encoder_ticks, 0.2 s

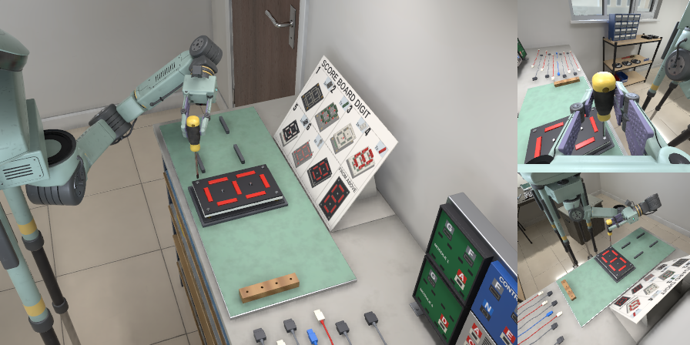R joints -67 71 52 97 29 107 55, 576 46 232, -40 -86 -33, -91 42 0, 33. Torso joints 618. Base. Camera 333 -1082 1115, 26 69 -67, 94 -34 0
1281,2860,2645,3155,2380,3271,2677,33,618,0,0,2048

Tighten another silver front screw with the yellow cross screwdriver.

1257,2860,2639,3166,2421,3205,2651,24,618,0,0,2048
